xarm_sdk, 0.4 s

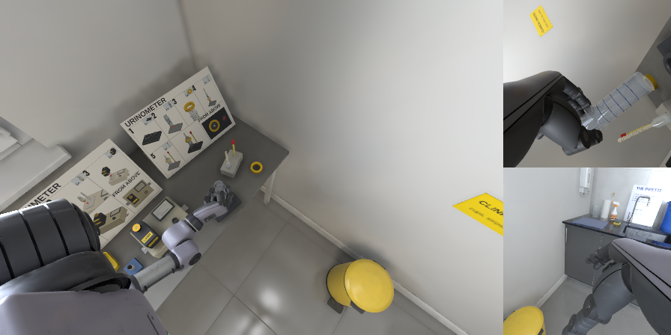R 250 -359 257, 54 1 -84, 31 -93 19, 96, tips 15 -12 123, 26 105 124, 5 106 125, -16 106 122, -40 102 103. L 318 355 177, 73 69 -6, -69 72 -6, 25, tips 18 -23 124, 22 -63 125, 5 -62 125, -12 -43 56, -28 -40 50. Base. Head 49 64. Camera 200 47 966, 29 34 -90, 76 -65 0
right.set_servo_cartesian([249.8, -358.8, 257.2, 167.5, -30.1, 25.0])
right.set_gripper_position(850)
right.move_thumb(15.0, -12.0, 123.1)
right.move_index(25.9, 105.4, 124.4)
right.move_middle(5.0, 106.3, 125.3)
right.move_ring(-16.1, 106.2, 121.7)
right.move_little(-39.7, 102.0, 103.2)
left.set_servo_cartesian([318.0, 355.0, 176.6, -135.2, 85.1, -91.7])
left.set_gripper_position(219)
left.move_thumb(17.6, -22.9, 124.1)
left.move_index(21.9, -62.9, 125.4)
left.move_middle(5.0, -62.4, 124.7)
left.move_ring(-11.8, -43.3, 55.6)
left.move_little(-27.7, -40.1, 50.5)
base.move(0.0, 0.0, 0.0)
head.move(49.3, 63.7)

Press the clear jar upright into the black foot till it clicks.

right.set_servo_cartesian([250.0, -358.8, 257.2, 167.5, -30.1, 25.0])
left.set_servo_cartesian([321.0, 345.5, 148.1, -153.6, 88.6, -112.6])
left.set_gripper_position(89)
left.move_thumb(21.6, -66.9, 105.0)
left.move_index(19.8, -39.6, 115.4)
left.move_middle(5.0, -43.0, 115.6)
left.move_ring(-11.6, -43.3, 55.6)
left.move_little(-27.3, -39.4, 51.0)
base.move(0.0, -0.1, 0.0)
